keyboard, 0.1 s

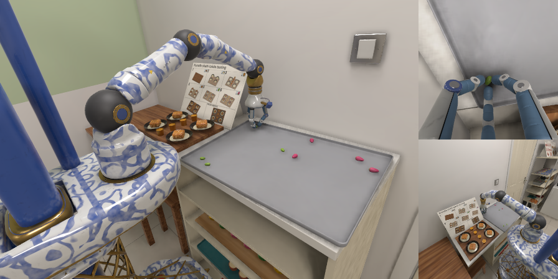R 169 439 962, 0 100 1, -100 0 2, 15, tips 0 -16 147, 13 8 147, -14 8 147. Base. Camera 460, -5 46 89, 99 11 0

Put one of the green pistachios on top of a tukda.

> x2 thumb 0 2 1 index -2 -2 0 middle 3 -2 1
